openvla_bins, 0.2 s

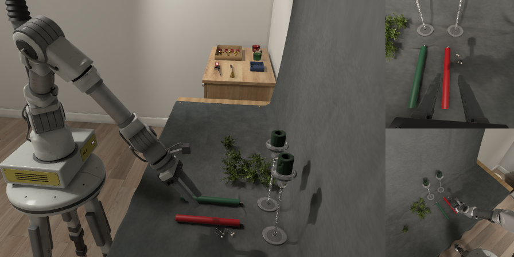R 10 208 900, 60 74 29, -17 48 -86, 36. Camera 729, -1 -87 -50

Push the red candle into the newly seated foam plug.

120 137 136 133 116 141 148
